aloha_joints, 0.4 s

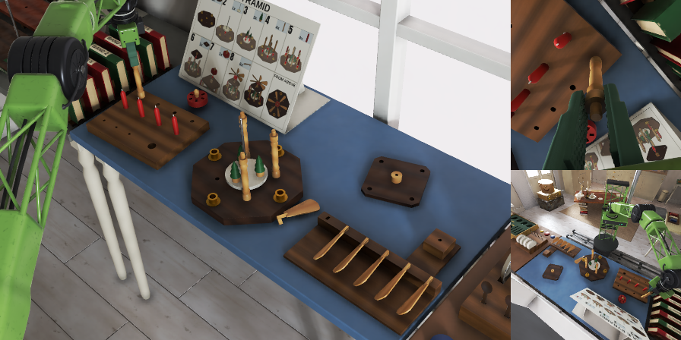R joints -15 64 40 0 77 67, 1121 282 898, 0 0 -100, 79 62 0, 18. Torso joints 557. Base. Camera -194 -662 1950, 66 31 -68, 37 -93 -6
[-0.260, 1.112, 0.693, 0.001, 1.338, 1.166, 0.18, 0.557, 0.000, 0.000, 0.000]

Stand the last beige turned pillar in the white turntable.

[-0.248, 1.059, 0.735, 0.002, 1.348, 1.154, 0.00, 0.557, 0.000, 0.000, 0.000]
